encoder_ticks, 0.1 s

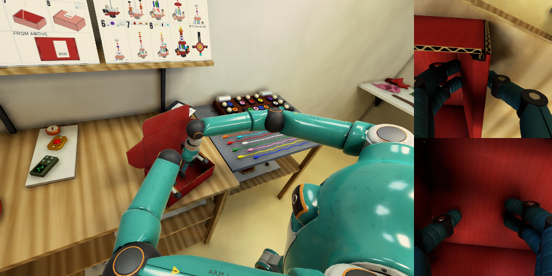R joints 88 23 -69 61 71 -81 -40, 573 -9 20, 7 1 -100, -10 99 1, 51, tips 0 -35 146, 12 34 146, -12 33 147. L joints 83 51 -73 91 68 -72 -34, 558 156 31, 21 -2 -98, 9 100 0, 23, tips 0 8 146, 12 -33 149, -12 -32 149. Torso joints 445. Base. Camera 237 421 701, 39 -64 -66, -76 -63 15
3054,2306,1259,2743,2861,1132,1595,51,0,-35,146,12,34,146,-12,33,147,2988,2626,1212,3089,2826,1229,1665,23,0,8,146,12,-33,149,-12,-32,149,445,0,0,2048

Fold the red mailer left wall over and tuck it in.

3051,2298,1248,2736,2852,1134,1600,59,0,-36,146,12,47,149,-12,33,147,2990,2623,1212,3085,2826,1228,1664,9,0,3,142,12,-24,148,-12,-25,149,444,0,0,2048
